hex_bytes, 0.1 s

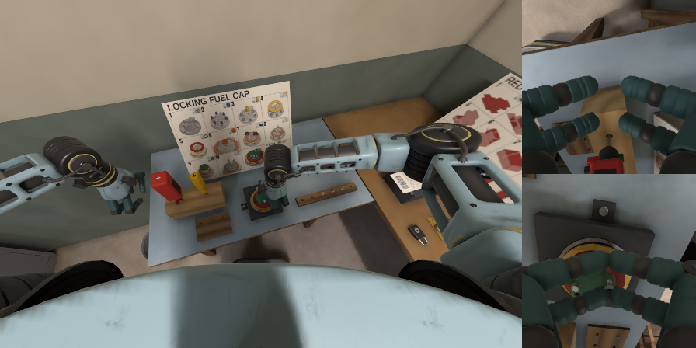R 41 582 240, 0 100 0, 44 0 -90, 0, tips 19 -7 108, 19 6 109, -19 8 109, -19 -8 109. L -380 518 212, 0 100 0, -9 0 100, 16, tips 19 16 109, 19 -16 109, -19 -16 109, -19 16 109. Base. Head 0 60. Camera 633, 0 87 50, 100 0 0

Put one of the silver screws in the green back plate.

801800818800800800FEF800800800800800800800800800800800800800800800800800800DC4800800800800800800800800800800800800800800800800800
